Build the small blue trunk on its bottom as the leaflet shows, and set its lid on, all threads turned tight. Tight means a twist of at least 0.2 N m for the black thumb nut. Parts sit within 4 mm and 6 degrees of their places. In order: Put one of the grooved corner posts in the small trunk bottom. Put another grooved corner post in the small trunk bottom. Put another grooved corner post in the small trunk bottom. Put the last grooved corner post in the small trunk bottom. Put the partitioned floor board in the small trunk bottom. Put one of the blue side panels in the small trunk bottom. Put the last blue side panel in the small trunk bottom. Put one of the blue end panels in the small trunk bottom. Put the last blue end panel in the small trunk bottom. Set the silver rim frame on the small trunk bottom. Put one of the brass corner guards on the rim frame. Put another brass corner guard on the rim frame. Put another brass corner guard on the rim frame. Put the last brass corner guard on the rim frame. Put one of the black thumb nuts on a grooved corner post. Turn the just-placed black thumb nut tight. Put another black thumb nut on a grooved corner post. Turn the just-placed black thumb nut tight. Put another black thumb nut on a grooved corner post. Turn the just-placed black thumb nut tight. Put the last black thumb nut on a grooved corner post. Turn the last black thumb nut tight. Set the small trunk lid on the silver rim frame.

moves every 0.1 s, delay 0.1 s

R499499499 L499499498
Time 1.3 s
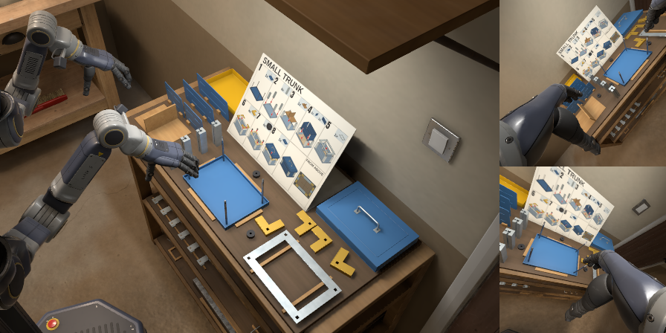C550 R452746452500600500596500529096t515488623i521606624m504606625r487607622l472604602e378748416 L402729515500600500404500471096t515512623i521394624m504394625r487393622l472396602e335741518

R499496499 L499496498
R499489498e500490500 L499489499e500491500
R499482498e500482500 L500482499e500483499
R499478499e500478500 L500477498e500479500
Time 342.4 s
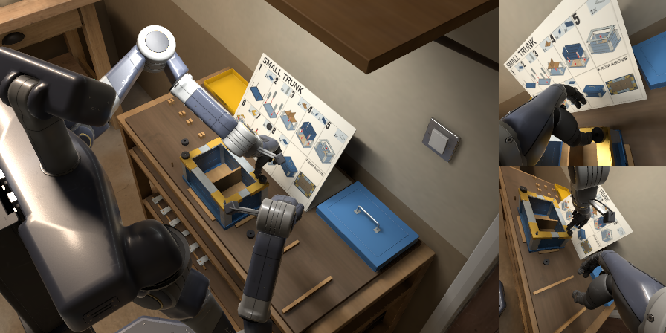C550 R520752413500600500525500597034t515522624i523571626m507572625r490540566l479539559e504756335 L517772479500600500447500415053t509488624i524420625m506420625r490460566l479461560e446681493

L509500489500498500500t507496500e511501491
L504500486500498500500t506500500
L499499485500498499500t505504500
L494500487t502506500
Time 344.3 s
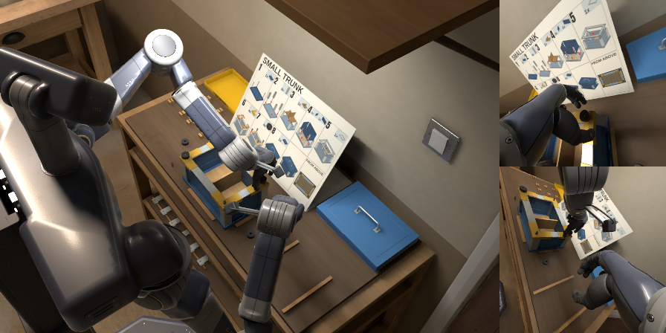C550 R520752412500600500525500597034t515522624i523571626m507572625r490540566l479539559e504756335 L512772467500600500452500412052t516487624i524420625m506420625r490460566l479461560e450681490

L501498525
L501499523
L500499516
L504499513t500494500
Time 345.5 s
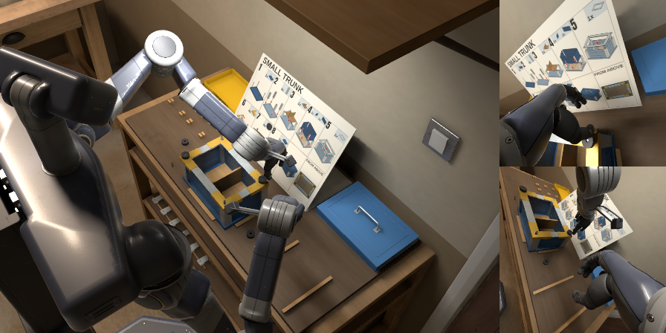C550 R520752413500600500525500597034t515522624i523571626m507572625r490540566l479539559e504756335 L520771475500600500452500412044t517479624i524420625m506420625r490460566l479461560e449682491

L489500490t498509501
L481500486t496510501e500496499
L477500484t495509500e499493499
L484500490t496504500
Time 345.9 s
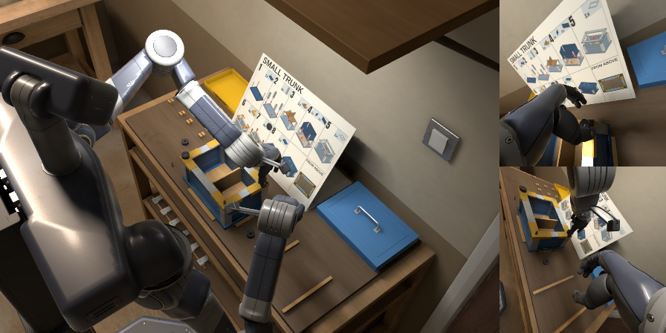C550 R520752412500600500525500597034t515522624i523571626m507572625r490540566l479539559e504756335 L513771468500600500452500412054t516488624i524420625m506420625r490460566l479461560e450680490

L494500497t499499500
L499499500t500497500
hold
Lt500496500i499504500m500504500
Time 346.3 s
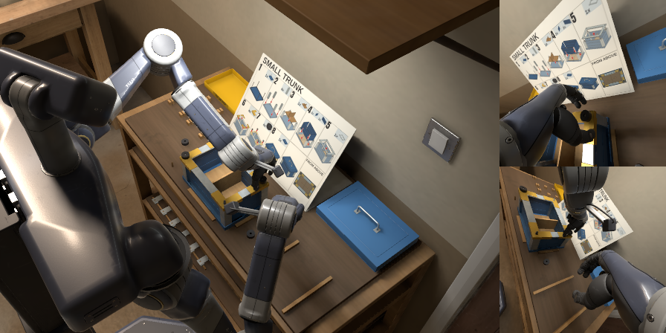C550 R520752413500600500525500597034t515522624i523571626m507572625r490540566l479539559e504756335 L512771468500600500452500412052t515487624i524420625m506420625r490460566l479461560e450680490

Lt500495500i500505500m500505500
Lt500495500i500505500
L499500500t500496500i500504500m500505500
Lt500496500i500504500m500504500
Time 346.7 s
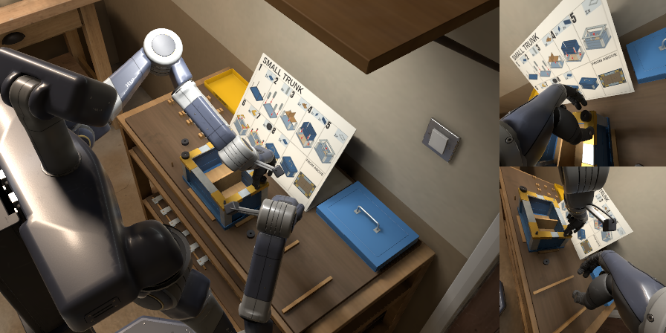C550 R520752412500600500525500597034t515522624i523571626m507572625r490540566l479539559e504756335 L512771468500600500452500412042t515482624i524425625m506425625r490460566l479461560e450680490

Lt500496500
Lt500499500i500500501m501500500
Lt500493499i499503500m500504499r500500499l500499499
Lt500498500i500501500m500501500r500499500l500499500
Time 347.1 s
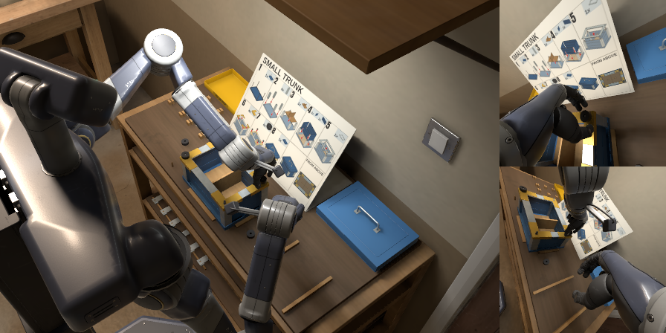C550 R520752412500600500525500597034t515522624i523571626m507572625r490540566l479539559e504756335 L512772468500600500452500412036t515479624i524428626m507428625r490460566l479461560e450680490

Lt500490498i499506499m500505499r500500499l500500499
Lt500499501i500503500m500502501r500500501l500500501
Lt500497500i500504500m500504500
Lt500499501i501504500m500503501
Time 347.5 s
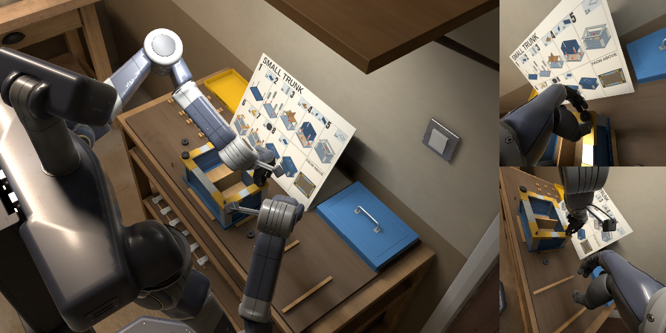C550 R520752412500600500525500597034t515522624i523571626m507572625r490540566l479539559e504756335 L512772468500600500452500412026t515473624i523432625m506432625r490460566l478461559e450680490

Lt500496500i500504500m500505500
Li500504500m500504500
L499499499500499500500t500499500i500504500m500505500
Lt500501500i500505500m500505500
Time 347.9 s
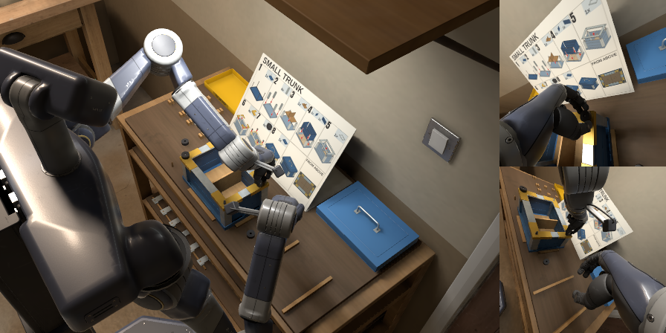C550 R520752412500600500525500597034t515522624i523571626m507572625r490540566l479539559e504756335 L512771468500600500452500412020t515471624i524436625m506436625r490460566l478461560e450680490

Lt500496499i500502499m500502499l501500499
Lt501484496i499506498m500506497r500500497l501500498
L498500499t503473491i498510496m499510495l501500497
L498500499500502500500t503472489i498513495m499512494r500500497
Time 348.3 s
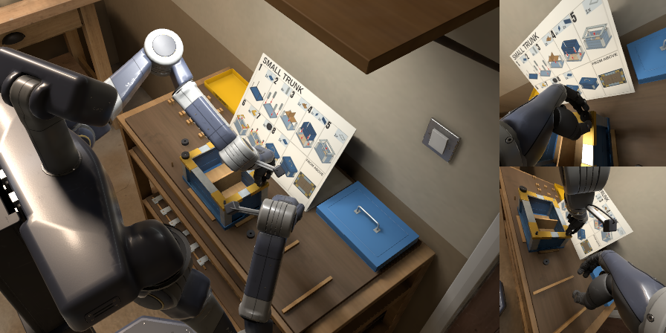C550 R520752413500600500525500597034t515522624i523571626m507572625r490540566l479539559e504756335 L512772467500600500453500412016t515469624i524438625m506438625r490460564l479461558e450680490

L499499500500510500500t503473489i498514495m499513494r500500497l501500497
L499499501500519500500m500514494r500500497
L499499501500531500500t503474490r500500497l500500498e479492515
L499499501500540500500r500500497l500500498e473489517
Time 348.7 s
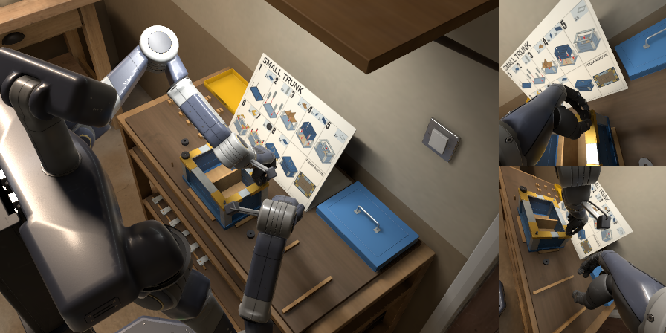C550 R520752412500600500525500597034t515522624i523571626m507572625r490540566l479539559e504756335 L512772467499600500435500424015t516468624i525438625m506439625r490460561l479461555e447680492

L499499501499544499500e470488516
L499499500499543500500m499512494r500499497l500499498e472492514
L499499500500534500500e479498511
L499500500500525499500
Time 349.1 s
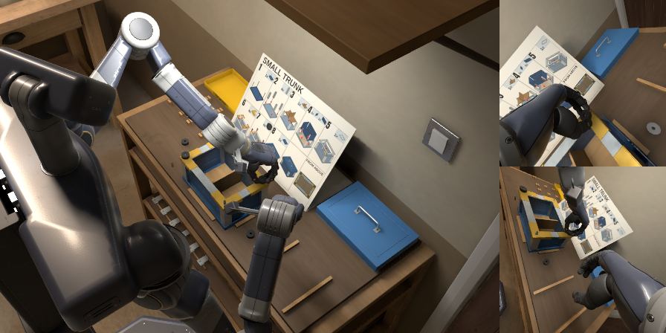C550 R520752413500600500525500597034t515522624i523571626m507572625r490540566l479539559e504756335 L512772468499600500402499478014t517468624i525438625m506439625r490460558l479460553e435675499

L499500500499521500500m500512495r499499499l500499498
L499499500499520500500t500477491i497512496m500510496r499499499
L499499500500519500500t500475490i497514495m500512495e499495499
L499499500501517499500r500499499l500499499
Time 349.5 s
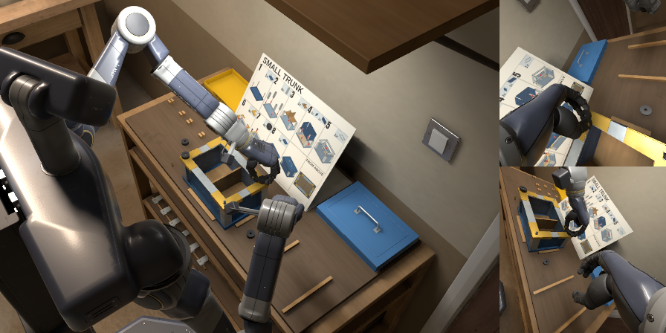C550 R520752412500600500525500597034t515522624i523571626m507572625r490540566l479539559e504756335 L512772468499600500401499511014t517468624i525438625m505439625r490459557l478459551e433670498

L499500500500517499500t499475490i497514495
L499500500500517500500t499476490m500511495r500498499e478545521
L500499500500516500500t499474490e482548516
L500499500500518500500
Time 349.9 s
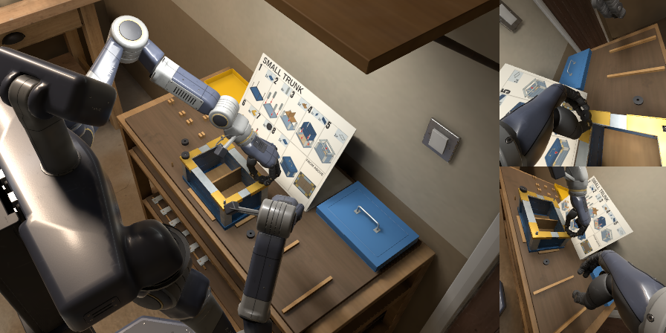C550 R520752413500600500525500597034t515522624i523571626m507572625r490540566l479539559e504756335 L512772468500600500408500538014t517468624i525438625m505440625r490457556l478458551e424686506

L500499500500522500500
L500499500500522500500
L500499500500513500500
hold
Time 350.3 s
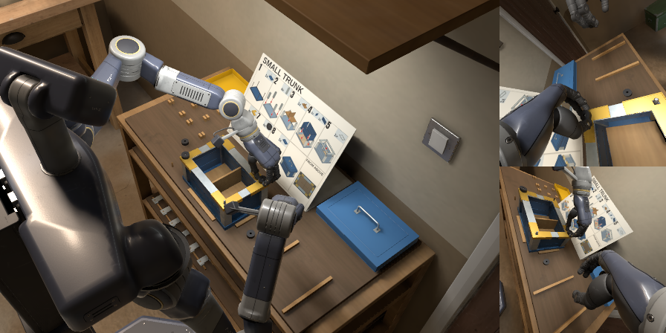C550 R520752413500600500525500597034t515522624i523571626m507572625r490540566l479539559e504756335 L512772468500600500421500561014t517468624i525438625m505440625r490457556l478458550e422698507

hold
L499499499501491500500t498477491i497513495m500510495
L499498499501482500500t499489497i499506498m500505498e500475500
L499498500501480500500t501500500i500499500m500499500e508465496
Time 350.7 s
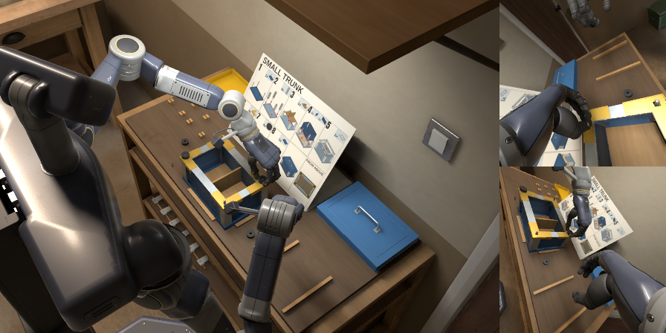C550 R520752413500600500525500597034t515522624i523571626m507572625r490540566l479539559e504756335 L512772468499600500414499551015t516468624i524438625m505439625r490457556l478458550e422694507

L500499500501481500500t501502500i500498500m500499500
L499499500500482500500t501503500i500497500m500498500e515462489
L499499499500482500500t500503500i500497500m500496500
L498500499500482500500t500507500i500492500m500492500r500501502l500501501e518469484
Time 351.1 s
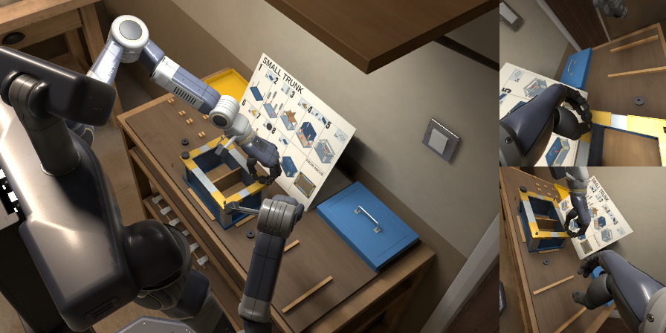C550 R520752413500600500525500597034t515522624i523571626m507572625r490540566l479539559e503756335 L512771468499600501403499525022t517472624i525434625m505436625r490457556l478458550e429676502

L498500498500481500500t499506500i499494500m501493500r500502506l501502505e508490493
L498500498500480500500i499496500m501495500r500502504l500502504e500511503
L499499499500480500500t499501500r500503504l501502506e496525509
L499499500500479499500t499500500r500502504
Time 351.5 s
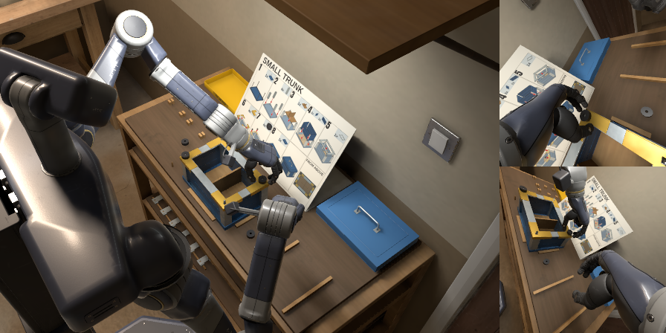C550 R520752412500600500525500597034t515522624i523571626m507572625r490540566l479539559e504756335 L512771468499600500400499496034t516478624i524429625m506429625r490459561l478460555e429678503

L499500500500473499500t499500500l501501504
L500499499500463500500e518518495
L500499498500457500500r500500502
L500500498501456500500t500499500r500499502l500500501e534514483
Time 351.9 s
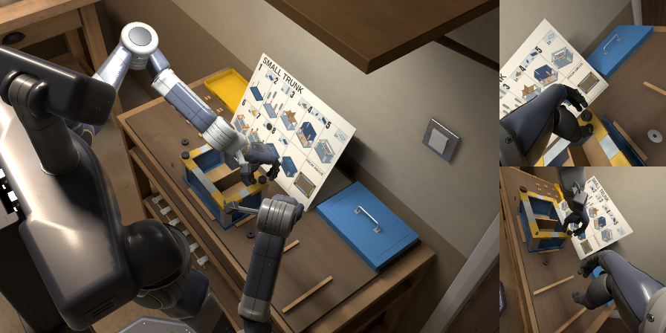C550 R520752413500600500525500597034t515522624i523571626m507572625r490540566l479539559e504756335 L512771468500600499416500446034t515478624i524429625m506429625r490461564l479461559e436687501

L499501499501460501500t500495500i500505500m500505500
L499501499500467501500e526509483
L498501499500479500500t500495500i500505500
Lt500496500i500505500m500505500
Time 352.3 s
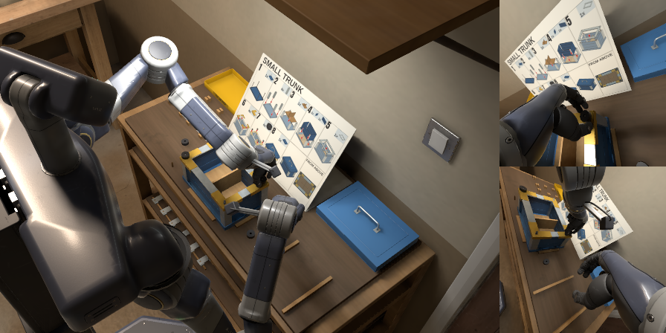C550 R520752412500600500525500597034t515522624i523571626m507572625r490540566l479539559e504756335 L512772467500600500451500413024t516473624i524433625m506434625r490460566l479461560e446691495

L499500500500504500500t499496500i500505500m500505500
L499500500500515500500t499496500i500505500
L498499500500527500500t500501500i500505500m500499500e482491512
L498500500500537500500t500499500i500501500m500501500
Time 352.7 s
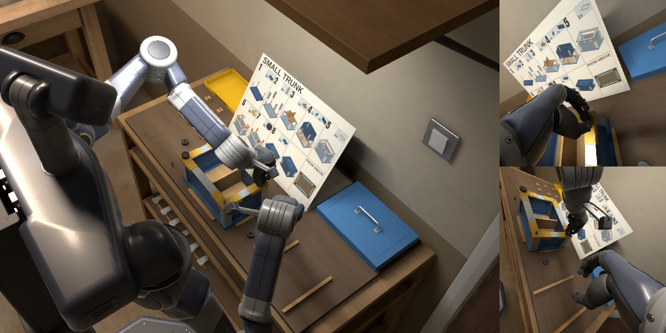C550 R520752413500600500525500597034t515522624i523571626m507572625r490540566l479539559e503756335 L512772468500600500434500425019t515471625i524438626m506437626r490460566l479461560e442689498

L498500500500543500500t501488496i499505498m500506497r500500499l500499499e467488518
L498500500500545500500t501476492i498510496m500511495r500500497l501500497
L498499501500540500500t502471488i497514494m500513494e479485507
L499499501499532500500t501473489r500500497l501499497e489479501
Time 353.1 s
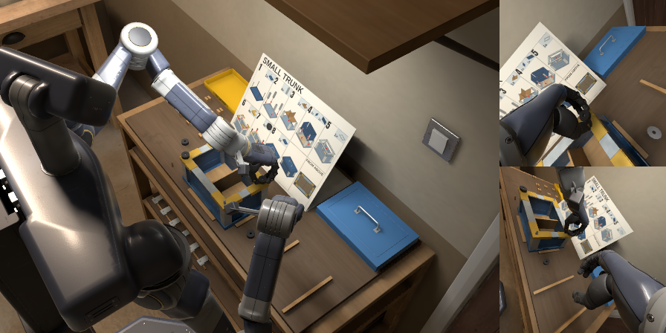C550 R520752413500600500525500597034t515522624i523571626m507572625r490540566l479539559e504756335 L512772468499600500402499480016t517469624i524438625m506438625r490460564l479461557e430683503

L499499501499527500500r500500497l501499497e498475495
L499499501500524500500t501474490
L499498501500522499500r500500497l500500498e498498500
L500498501500520499500e487521511
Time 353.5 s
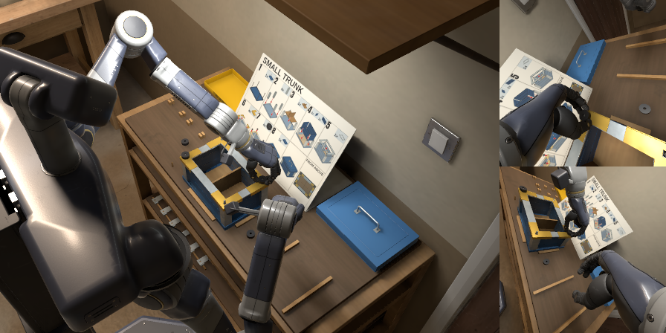C550 R520752412500600500525500597034t515522624i523571626m507572625r490540566l479539559e504756335 L512772468499600500402499518015t517468624i523438625m507438625r490460561l479460555e429676502

L500499501500519500500t500474490r500499497l500500498e481539516
L500498501500519500500
L500498502499520500500e486545509
L500498501499523500500r500499498l500499498
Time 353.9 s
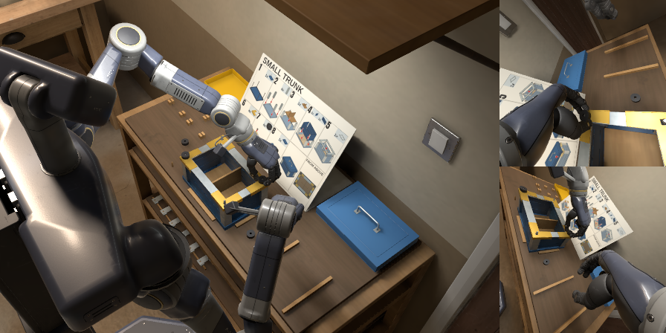C550 R520752413500600500525500597034t515522624i523571626m507572625r490540566l479539559e504756335 L512772468499600501409499543015t517468624i523438625m507438625r490459558l479460553e424688506

L500498501500521499500
L500498501500511499500
Li498514496r499499499l500499499
hold
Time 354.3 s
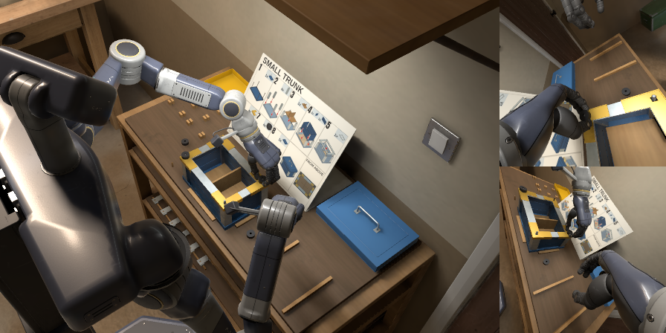C550 R520752413500600500525500597034t515522624i523571626m507572625r490540566l479539559e503756335 L512772468500600501422500562015t517468624i524438625m507438625r490458556l478459551e421701507

hold
L500498500499490500500t499485495i499508497m499507497
Re501501500 L500497500500481500500t500499500i500501500m500501500r501500500e501476500
L500497500501479500500t501501500i500498500m500499500e508461497
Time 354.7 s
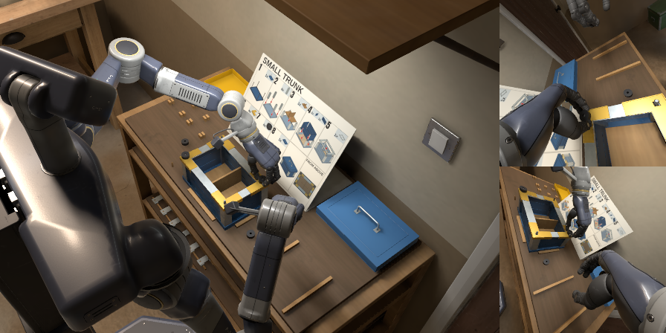C550 R520752413500600500525500597034t515522624i523571626m507572625r490540566l479539559e503756335 L512772468500600500414500551017t516469624i524438625m506437625r490458556l478458551e421696508

L500498500500479500500t501502500i499497500m500498500
L499499500500479500500t501503499i499496499m500497499e516460489
L498499500500479500500t500507500i499493500m500493500r499501502l500501502e517464487
L498499499500479500500t499507500i500492500m500494500r500503503l501503503e511484492
